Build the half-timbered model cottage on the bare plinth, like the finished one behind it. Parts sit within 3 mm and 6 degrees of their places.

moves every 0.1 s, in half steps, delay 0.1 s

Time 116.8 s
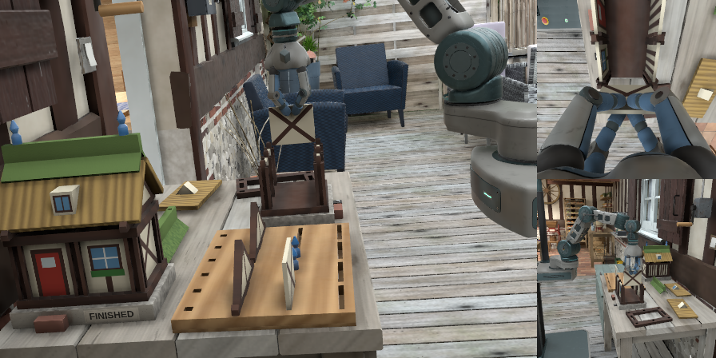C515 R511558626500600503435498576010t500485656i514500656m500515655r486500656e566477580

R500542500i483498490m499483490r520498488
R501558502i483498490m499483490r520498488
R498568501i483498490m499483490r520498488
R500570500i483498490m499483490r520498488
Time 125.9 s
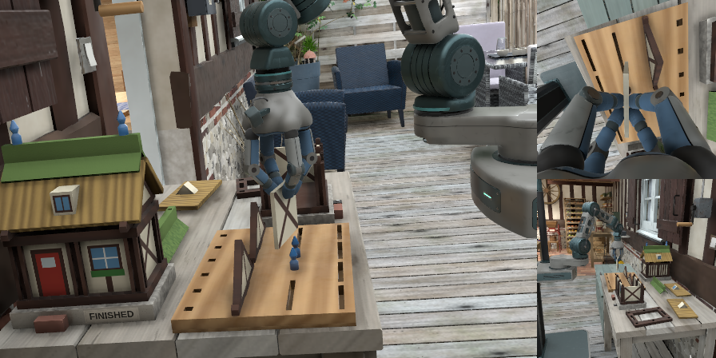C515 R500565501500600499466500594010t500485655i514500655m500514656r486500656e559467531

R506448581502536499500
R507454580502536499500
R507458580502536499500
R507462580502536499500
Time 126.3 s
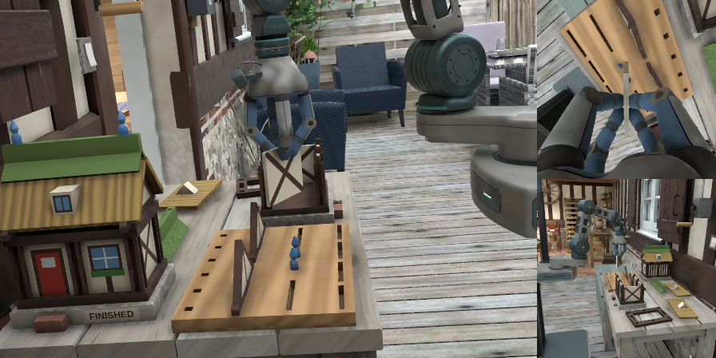C515 R501554518501600500492501600010t500485655i514500655m500514656r486500656e567465539

R507466580500536500500e523498533
R506472579500536500500
R506478581502536499500
R506480579502536499500
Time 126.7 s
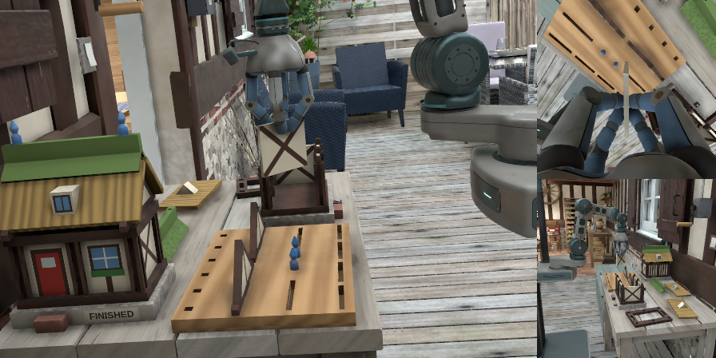C515 R503547536501600499519501598010t500485655i514500655m500514656r486500656e572465545

R507484580500536497500
R507488580500536500500
R506494581500536500500
R507498580502536499500
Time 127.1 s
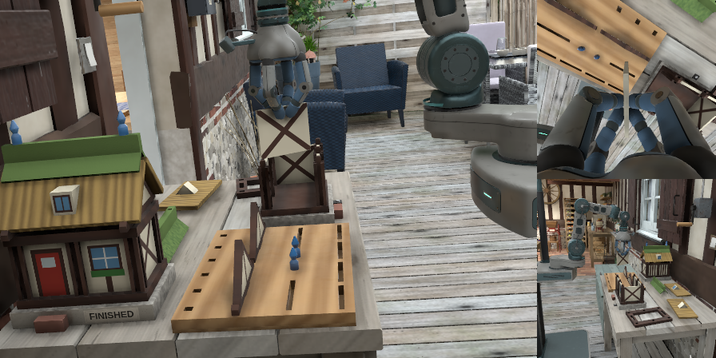C515 R504544553501600499545501589010t500485655i514500655m500514656r486500656e574465549

R507504580502536499500
R506508579502536499500
R507516577502536499500
R505526571500532500500
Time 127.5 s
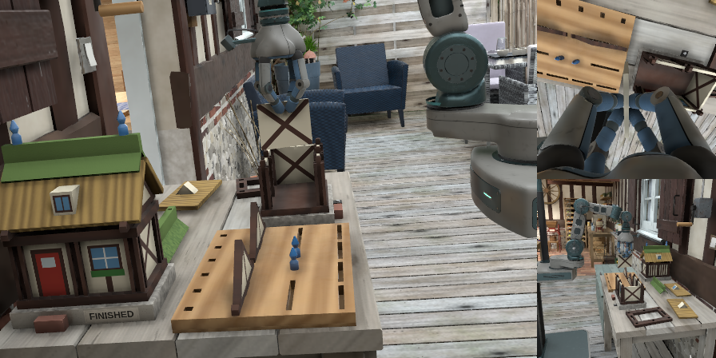C515 R505546570502600499567500574010t500485655i514500655m500514656r486500656e572466554

R504532549501522502500e492508525
R502530524503512500500
R501518507
hold
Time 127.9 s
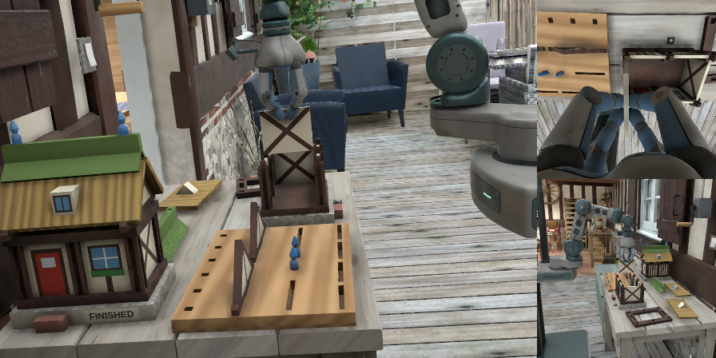C515 R506552579502600499577499563010t500485655i514500655m500514656r486500656e570467557

hold
hold
R502500499
R502502499
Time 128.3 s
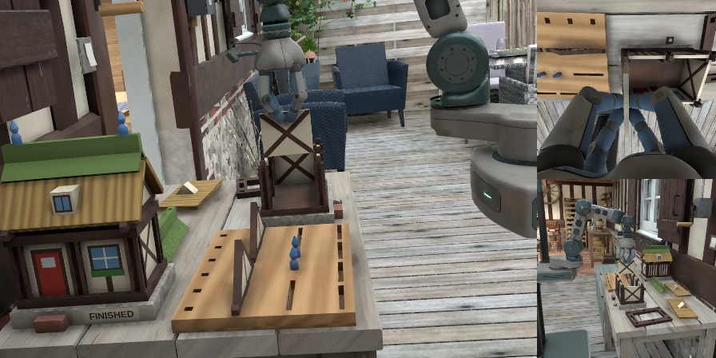C515 R506552579502600499577499564010t500485655i514500655m500514656r486500656e570467557

R504508499498500501500
R506516498
R504522499
R502524499
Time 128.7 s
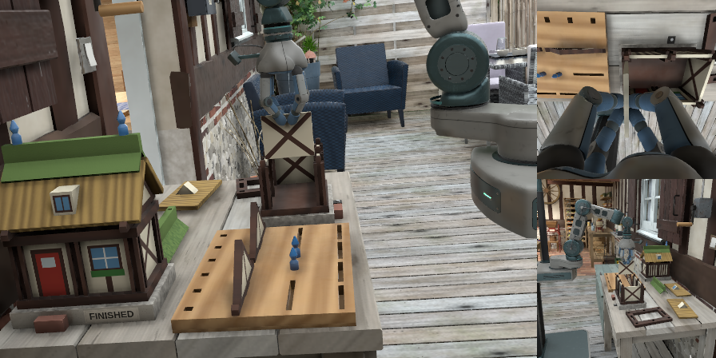C515 R507554579501600499577500564010t500485655i514500655m500514656r486500656e571467557

R500526500
R500530500i483500491m499482490r520500488
R500542500m499482490
R500556500m499482490
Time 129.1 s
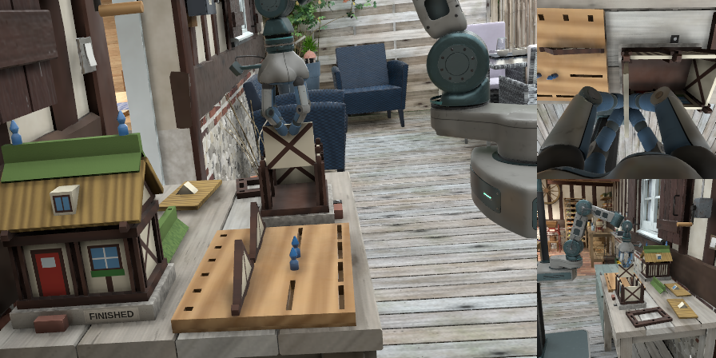C515 R507561579501600499577500564010t500485655i514500656m500514656r486500656e568468558

R500566500m499482490
R500570500m499482490
R500560500m499482490
R500546500m499482490
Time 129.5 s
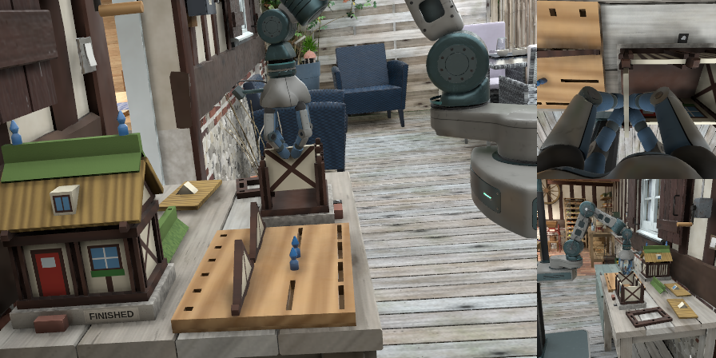C515 R507575579502600498577500564010t500485655i514500656m500514656r486500656e562470560

R502530499m498482490
R502520499m498482490
R500510500m498482490
Rm498482490
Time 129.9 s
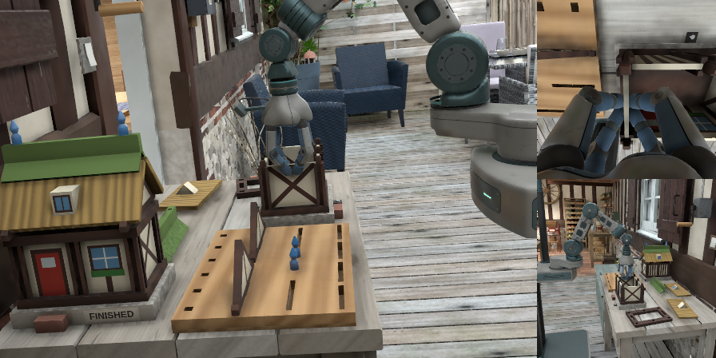C515 R507581579501600499577500564010t500485655i514500656m500514656r486500656e560472561

Rm498482490
Rm498482490
Rt500508496i487500493m499486492r515500491
Rt500503499i496500498m500495498r505500498
Rt500499500i501500500m500501500r499500500
Rt500497500i503500500m500503500r497500500
Rt500495500i505500500m500505500r495500500
Rt500491500i509500500m500510500r490500500
Rt500489501i511500501m500511500r489500500
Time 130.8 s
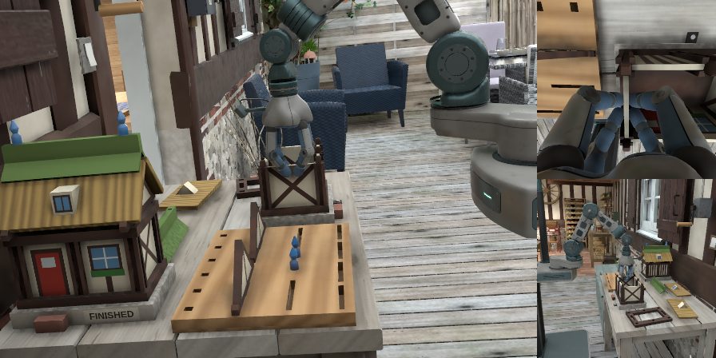C515 R507582579501600499577500564018t500481656i518500656m500518656r482500656e560472561

Rt500494502i507500502m500507501r493500501
R500498500t500498501i503500501m500502501r498500501
R500488500
R500474500t500501500
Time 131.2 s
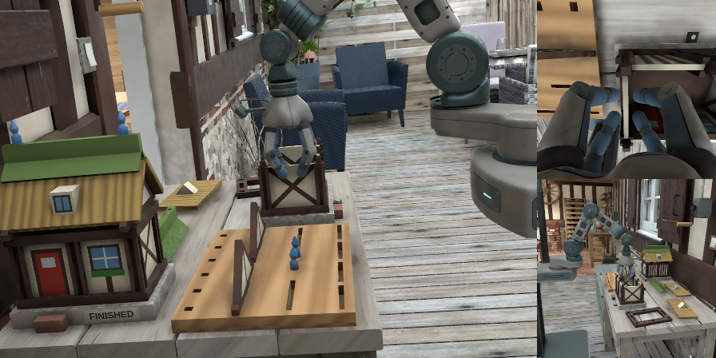C515 R507581579501600499577500564035t500473657i526500657m500527657r473500657e560472561

R500454500
R500438500
R500428500
R500430500501500502500e533488493
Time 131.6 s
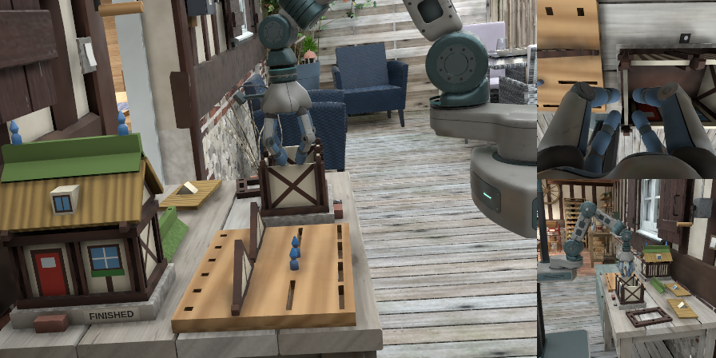C515 R507572579501600499577500564033t500474657i526500657m500526657r474500658e564469559

R499446498
R500466500
R500484500500500500500
hold
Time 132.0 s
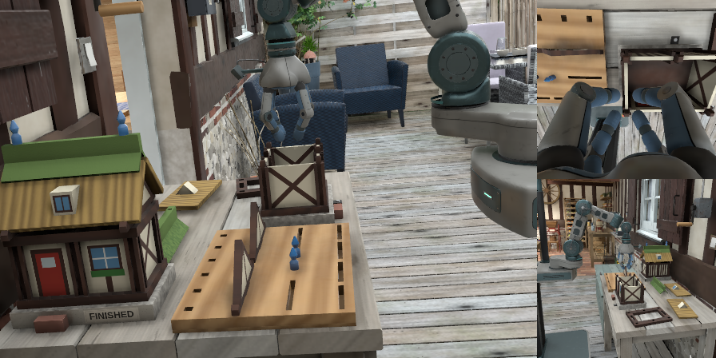C515 R507560579500600499577500564033t500474657i526500657m500526657r474500658e570467558

hold
hold
hold
hold
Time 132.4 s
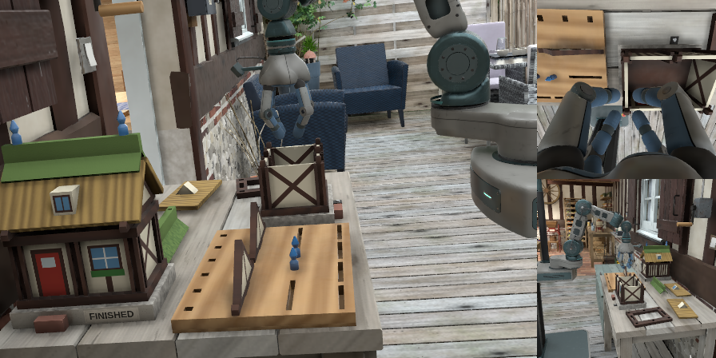C515 R507560579500600499577500564033t500474657i526500657m500526657r474500658e570467558

B504500499
B516500497
B532500495
B544500494
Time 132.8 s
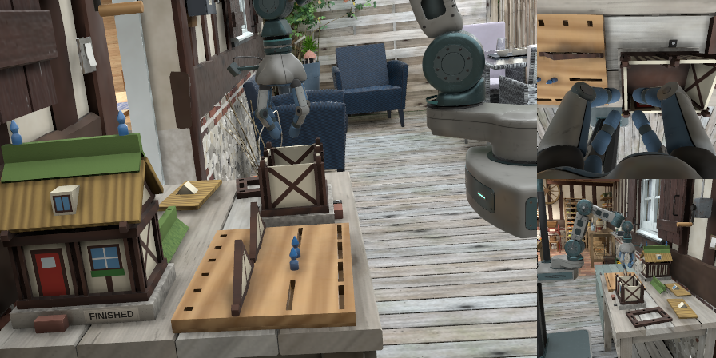C515 R503560580499600500577501563033t500474657i526500657m500526657r474500658e567467558

B548500493
B545500493
B536500495
B522500497
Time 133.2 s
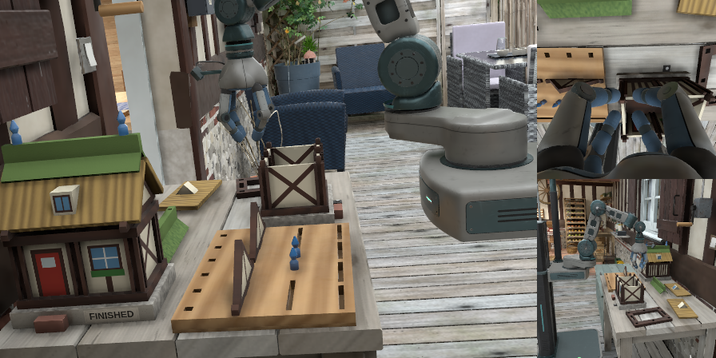C515 R483560584500600499578500562033t500474657i526500657m500526657r474500658e548467561

hold
hold
hold
hold
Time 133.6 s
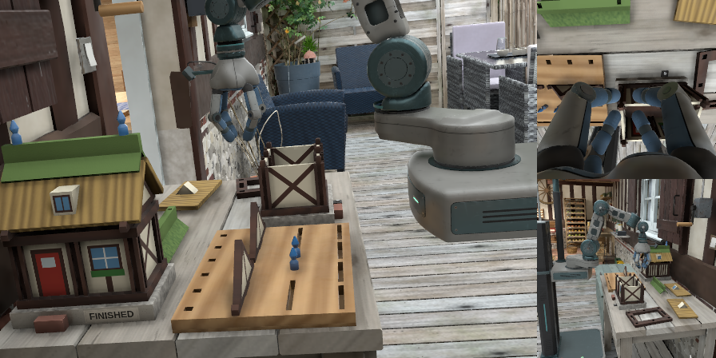C515 R480560584500600499579500562033t500474657i526500657m500526657r474500658e543467562

hold
hold
Rm500501500r499500500
Rt500492503i512500504m500508503r487500504
Rt500472506i541500506m500529506r462500506
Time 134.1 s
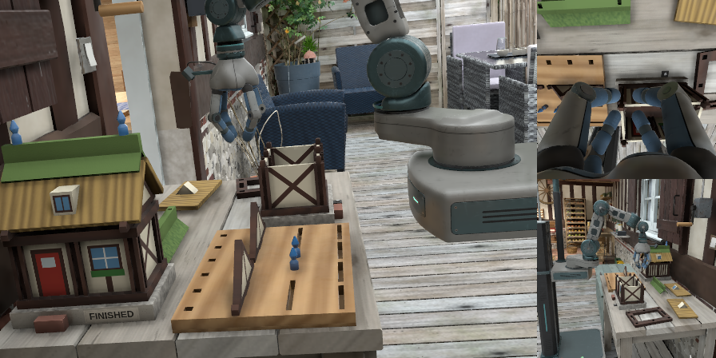C515 R480560584500600499579500562033t500474657i526500657m500526657r474500658e543467562

Rt500451504i572500497m500549504r431500498
Rt500449499i578500484m500553499r417500480
Rt500458494i557500481m500544494r436500476
Rm500527494r463500480
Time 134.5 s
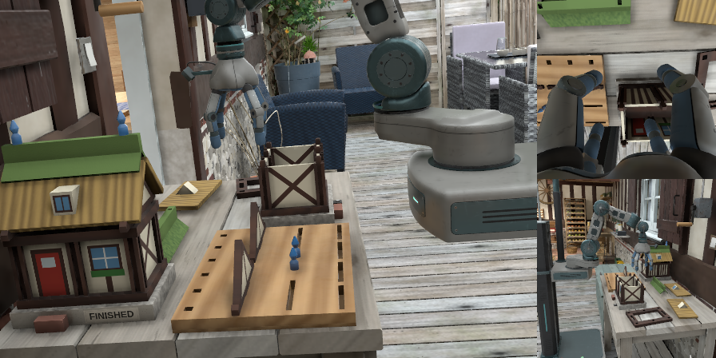C515 R480560584500600499579500562117t500430663i586500660m500566663r415500660e543467562

Ri515500490r484500489
Ri511500491r493500494
R501500502i509500493
R506496516500494500500
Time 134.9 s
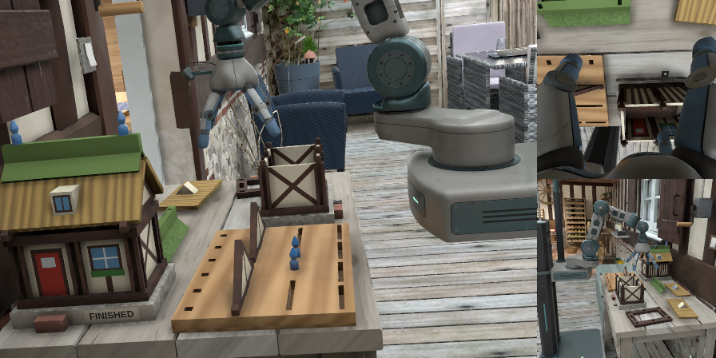C515 R480560584500600499579500562160t500407657i620500642m500593657r377500639e543467562

R508488535500488500500
R514480564500480500500
R521476587500470500500
R525474602500464500500
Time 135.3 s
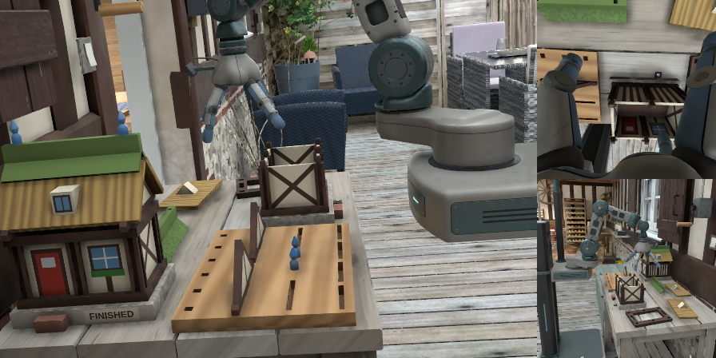C515 R482557594500600500571500570160t500407657i624500638m500593657r376500639e544468566

R526476606500464500500
R526480606500464500500
R525484607500462500500
R526492609503462500500
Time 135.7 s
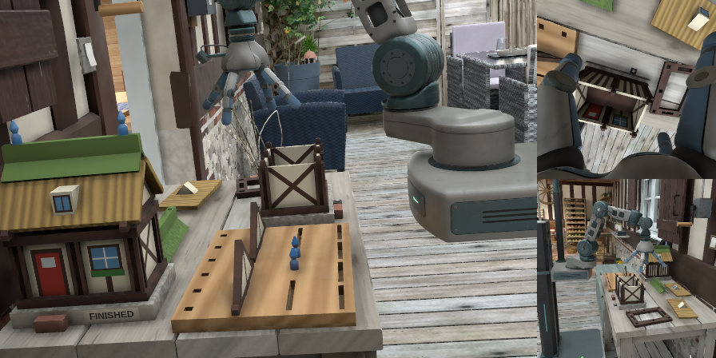C515 R488552617500600499549501587160t500407657i624500638m500593657r376500639e544471577

R526500609503462500500
R526508606501462502500
R525520604500464500500e495546569
R523544596502468499500
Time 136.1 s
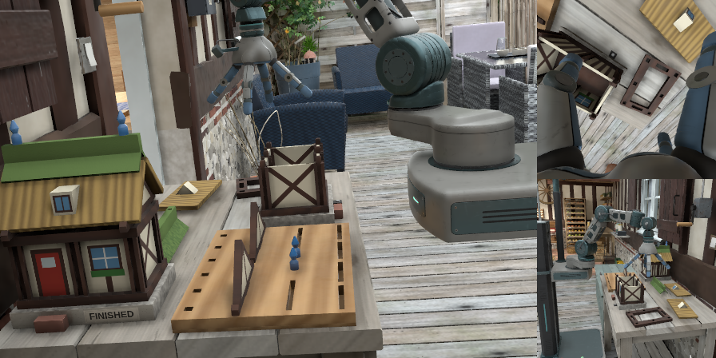C515 R493553640500600499522501598160t500407657i624500638m500593657r376500639e542479591

R520566583503470500500
R514584564501476502500
R509596548501484502500
R505606535503488500500
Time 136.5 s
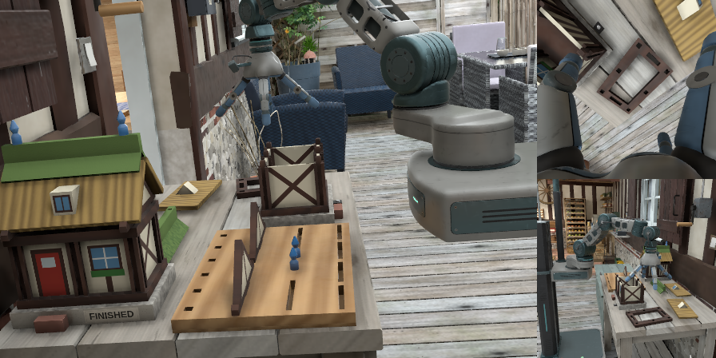C515 R497568657500600499502501600160t500407657i624500638m500593657r376500639e540491602

R504608523503492500500
R502608514501496502500
R502606509501498502500
R500586503
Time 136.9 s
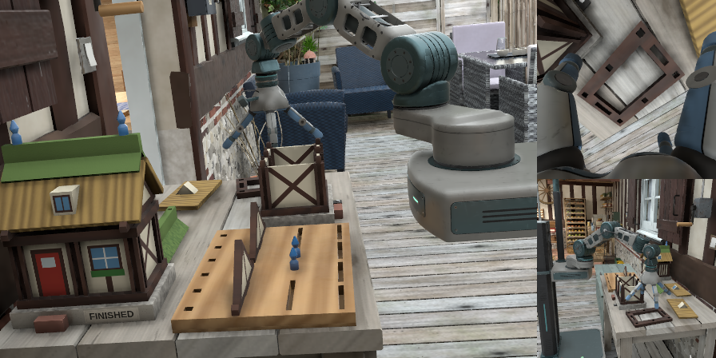C515 R498591662500600499497501600160t500407657i624500638m500593657r376500638e537501608

R499558498e498530510
R499528498
R500508500
hold
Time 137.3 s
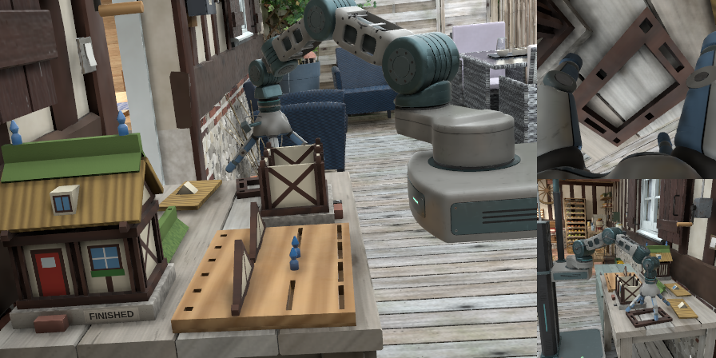C515 R498602662500600499496501600160t500407657i624500638m500593657r376500638e537505610

hold
hold
R500500500
hold
hold
R499500498
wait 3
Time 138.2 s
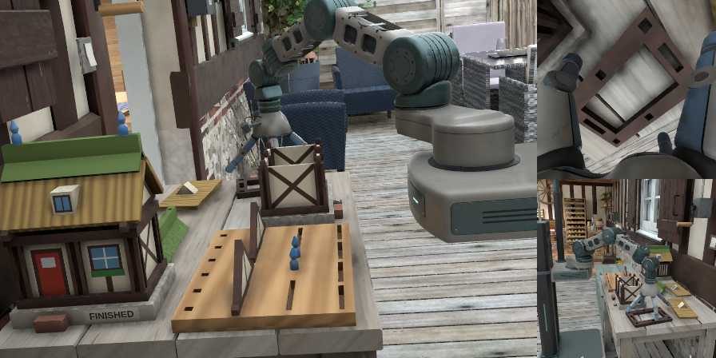C515 R498602662500600500496500600160t500407657i624500638m500593657r376500638e537505609

R500514500502498499500
R501530502
R498538501
R500534503
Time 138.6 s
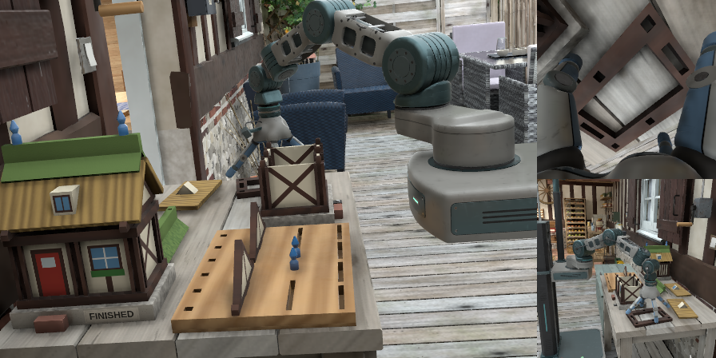C515 R498607662501600500496500600160t500407657i624500638m500593657r376500638e536508610

R500520500
hold
hold
Rt500506500m500494500
Rt500512500m500488500
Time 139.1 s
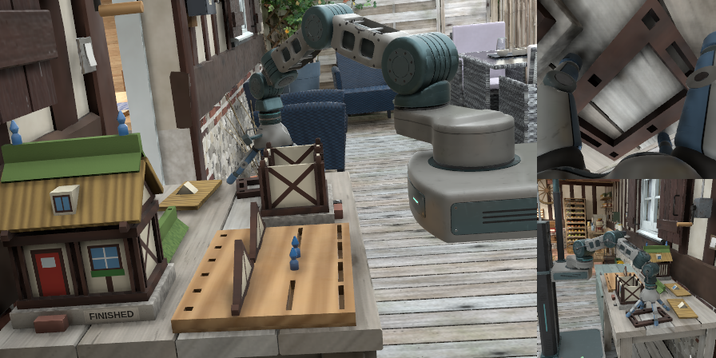C515 R498609662500600500496500600160t500407657i624500638m500593657r376500638e535510611

Rt500512500m500488500
Rt500508500m500492500
Rt500505502i499500501m500491503r501500501
Rt500514504i496500503m500476505r504500503
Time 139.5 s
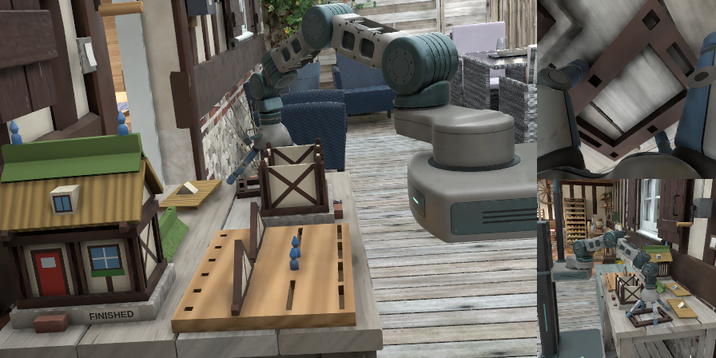C515 R498610662500600500496500600147t500418657i624500638m500584657r376500639e535510611

Rt500524504i493500506m500460504r507500506
hold
Rt500525501i493500505m500460501r507500505
R502494499t500525502i493500505r507500505
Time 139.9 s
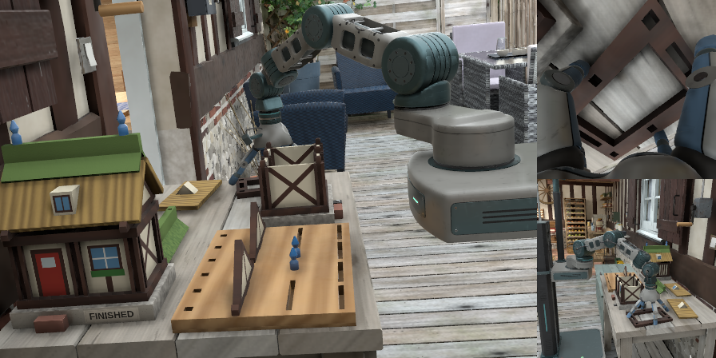C515 R498609662500600500496500600144t500419658i617500644m500582659r383500644e535510611

R500484500i493500505r507500505
R500478500i493500505r507500505
R499480498i493500505r507500505
R499486498
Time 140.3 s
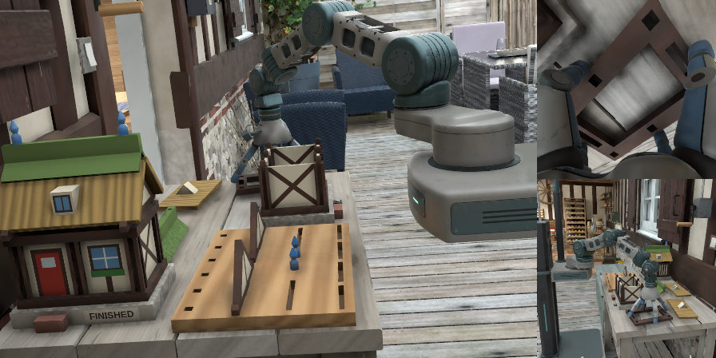C515 R498606662500600500496500600144t500419658i612500647m500582659r388500648e536508610

R500492500
Ri493500505r507500505
hold
R500496500
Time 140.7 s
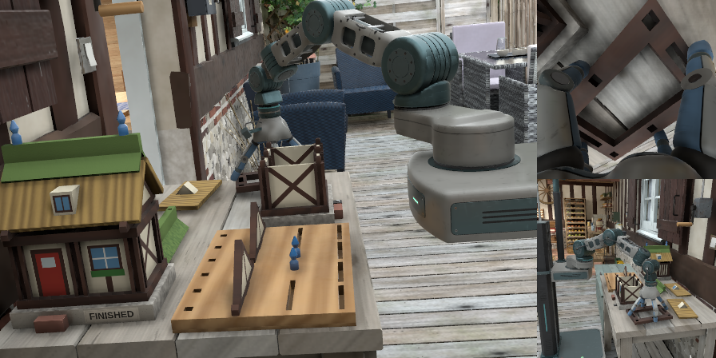C515 R498605662500600500496500600144t500419658i612500648m500582659r388500648e536507610

R500482500i495500503r503500502
R500462497i496500502
R500432494501498502500
R501408492500494500500i493500505
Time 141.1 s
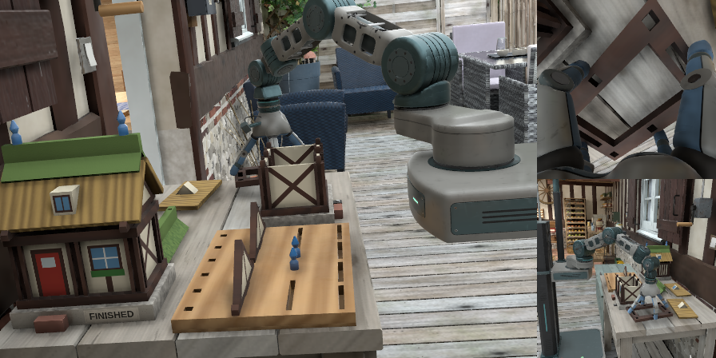C515 R498597661500600501495499600144t500419658i613500647m500582659r388500648e537502608

R503394487500490500500
R505394481500486500500
R507396471500482500500i496500503e527448470
R508400462499476498500i498500502
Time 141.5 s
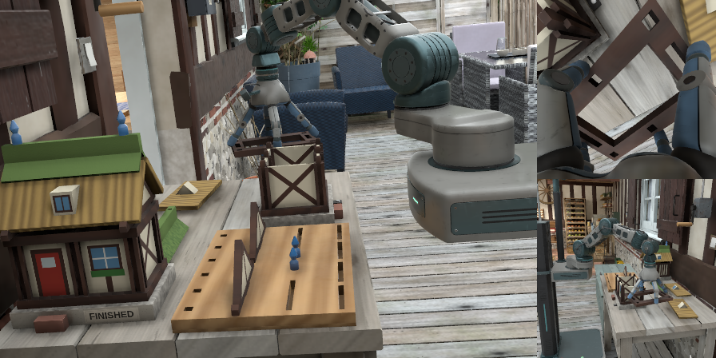C515 R499575657500600501485499599144t500419658i612500648m500582659r388500648e542490602

R508406457499470498500
R507416450499466498500
R509432445499464498500
R512446446497462500500
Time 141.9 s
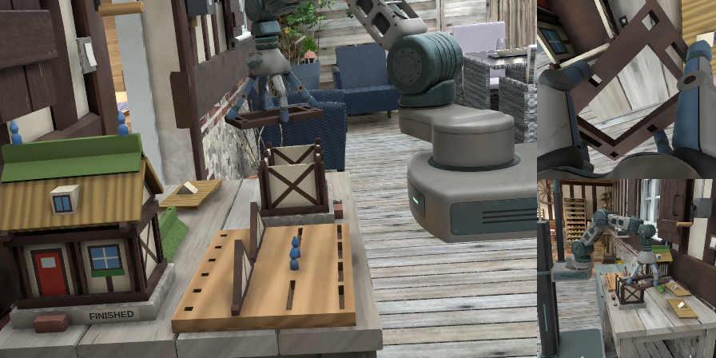C515 R501557647500600501462499592144t500419658i612500648m500582659r388500648e548480593

R510458447497462500500
R509468445500464500500
R509478445500464500500
R509484445499464498500
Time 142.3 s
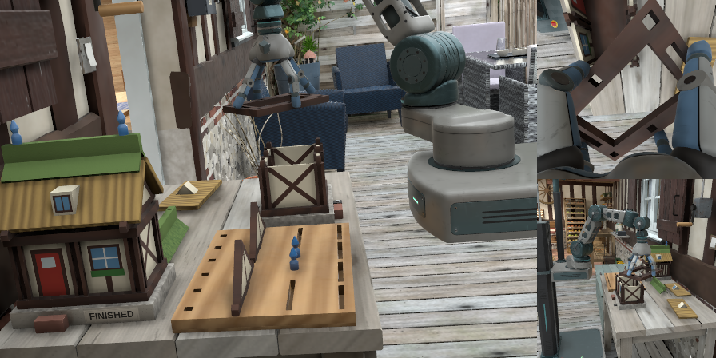C515 R503550635499600501437499578144t500419658i612500648m500582659r388500648e554473585

R509492448499464498500
R507500447500464500500
R510506447500464500500
R509512448499464498500
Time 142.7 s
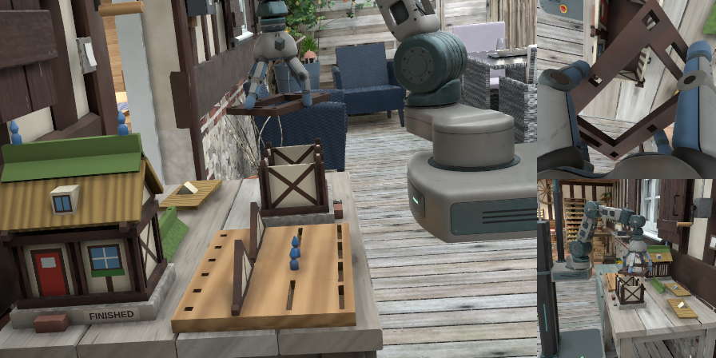C515 R505550626499600501421499561144t500419658i612500648m500582659r388500648e558470579

R509518448497464500500
R507524447498464501500
R510528447500464500500
R510534447500464500500e519496489
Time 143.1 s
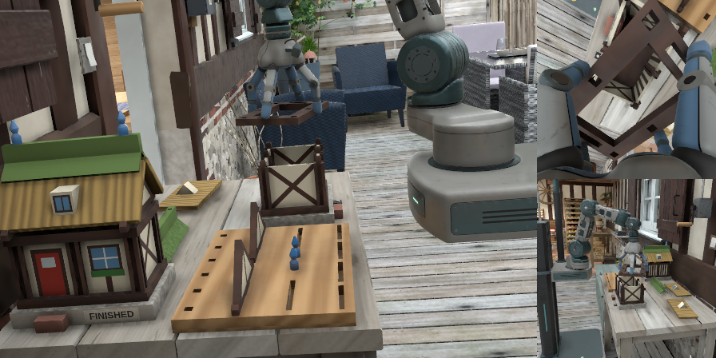C515 R507555613499600501406499534144t500419658i612500648m500582659r388500648e564467573

R509542448499464498500
R510548453499466498500
R504546465500476500500
R502538480500488500500
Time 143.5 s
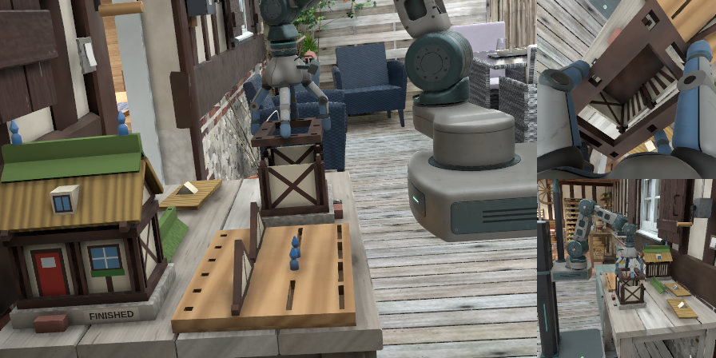C515 R509565603499600501401499510144t500419658i612500648m500582659r388500648e565467572

R502520493
hold
hold
hold
R498508501498498501500
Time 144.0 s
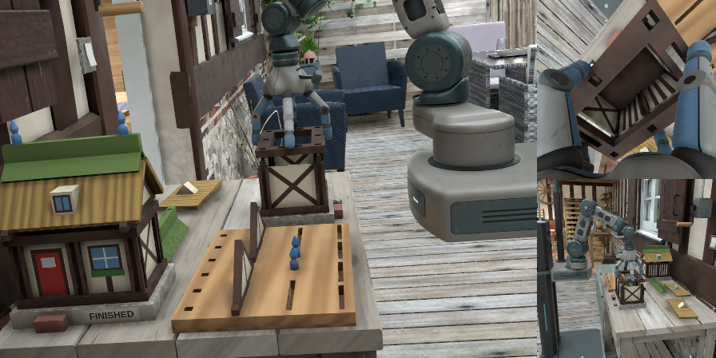C515 R509568602500600500400500509144t500419658i612500648m500582659r388500648e564467572

R497516500
R497520500
R499518498
R499516498
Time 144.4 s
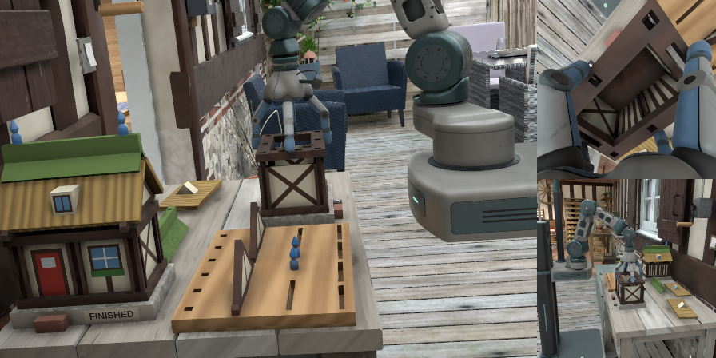C515 R508572602499600500400499508144t500419658i612500648m500582659r388500648e562468573

R500516500
R500510500
hold
hold
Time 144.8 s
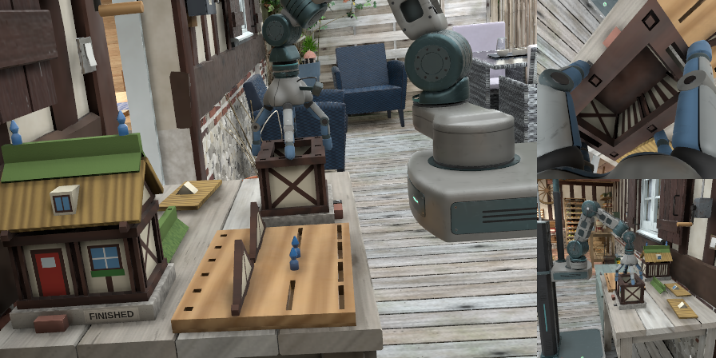C515 R508574602499600500400499508144t500419658i612500648m500582659r388500648e561468574

Rt500519502i499500501m500471502r501500501
Rt500506501m500490502
Rt500499500i499500500m500501500r501500500
Rt500497500m500503500
Rt500495500m500505500
R500502500t500492500i502500498m500507500r498500498
Ri510500492r491500492
Ri511500491r490500491
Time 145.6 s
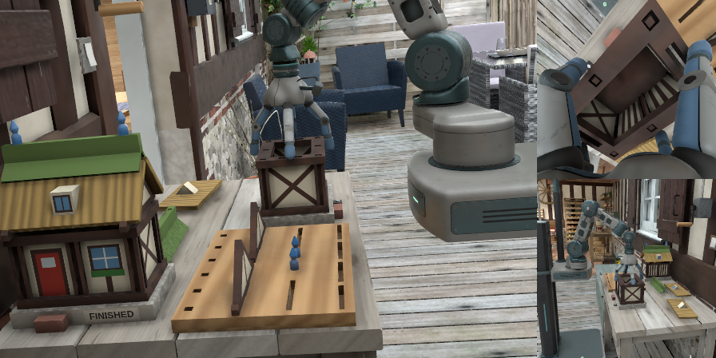C515 R508574602499600500400499508156t500413658i613500648m500588658r387500647e562468574

R500498500i507500494r493500494
R500490500i505500496r495500496
R500480500
R500476500
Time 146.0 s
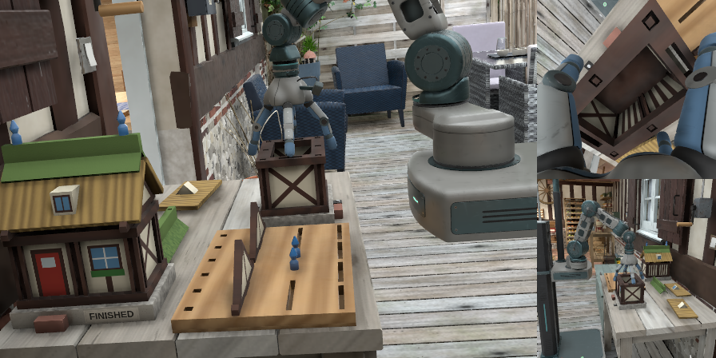C515 R508573602499600500400499508160t500409658i623500639m500591658r377500639e562468573

R500478500
R500486500
hold
hold
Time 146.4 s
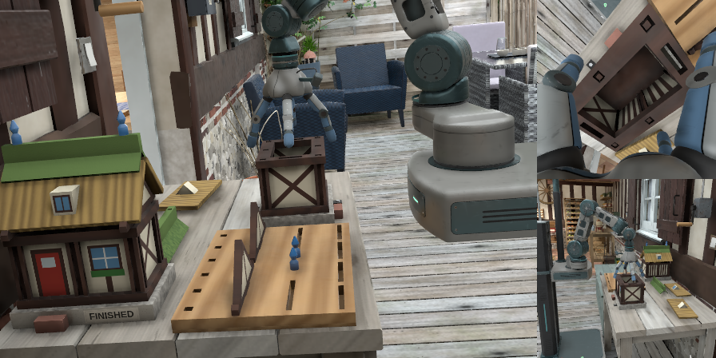C515 R509569602499600500400499508160t500409658i624500638m500591658r376500638e564467572

hold
Ri499500501m500500499r501500501
Rt500499500i492500507r508500507
Ri481500514m500501500r519500514
Rt500498500i474500517m500502500r526500517
Ri476500514m500502500r524500514
